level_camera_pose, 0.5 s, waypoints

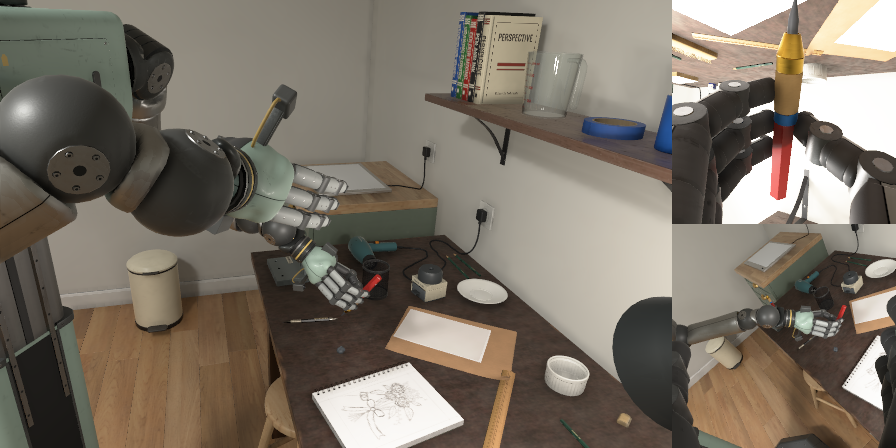R -66 167 553, 19 25 95, 88 38 -28, 126, tips 0 -75 145, 23 74 147, 0 74 147, -23 74 147. L 67 563 946, 79 57 -25, 30 0 95, 7, tips 0 13 144, 23 -12 147, 0 -12 146, -23 -11 147. Base. Camera 1520, 1 38 92, 100 -3 0
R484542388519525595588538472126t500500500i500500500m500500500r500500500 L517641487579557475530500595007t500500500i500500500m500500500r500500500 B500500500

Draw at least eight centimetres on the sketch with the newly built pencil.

R484542389519525595588538472126 L517641487578557475530500595000t500475486i500517492m500516493r500516493 B501498493
